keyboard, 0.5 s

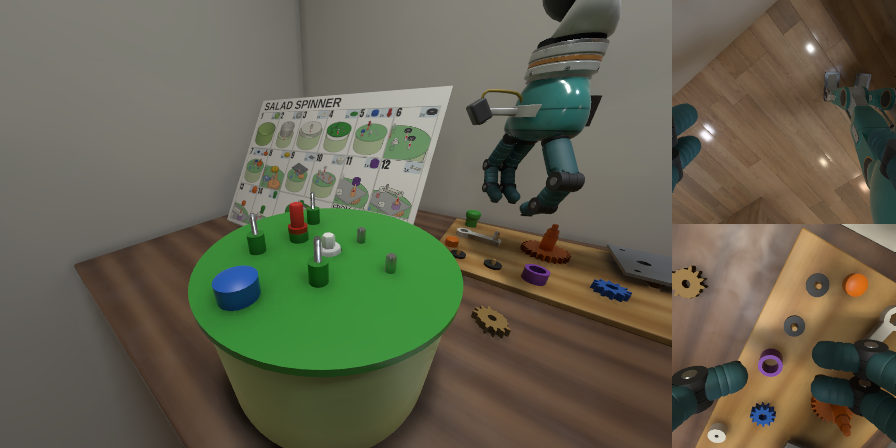R 239 104 286, -1 100 -1, 14 1 99, 37, tips 0 -30 130, 12 24 131, -12 23 131. L -437 -87 -72, -1 100 1, 97 0 23, 112, tips 0 65 146, 12 -64 147, -12 -64 147. Base. Head -14 24. Camera 215, 0 41 91, 100 0 0

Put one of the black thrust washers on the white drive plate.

R> d8 f45 w7 e3 x7 thumb 0 3 0
